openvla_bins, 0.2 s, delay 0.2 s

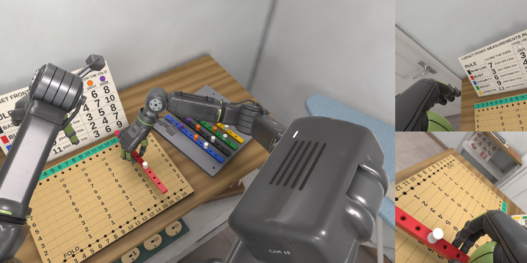R -203 83 1027, -5 59 81, -77 49 -41, 13, tips 15 33 124, 24 61 125, 6 61 125, -10 42 56, -22 42 51. L -315 -9 673, -7 59 80, 85 46 -26, 96, tips 15 12 123, 21 -106 124, 4 -106 125, -13 -107 122, -28 -104 102. Base. Camera 988, 7 -59 -81

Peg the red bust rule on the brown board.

99 146 117 127 131 132 0 128 128 128 128 128 128 128 128 128 128 128 128 128 128 128 128 128 128 128 128 128 255 128 128 128 128 128 128 128 128 128 128 128 128 128 128 128 128 128 128
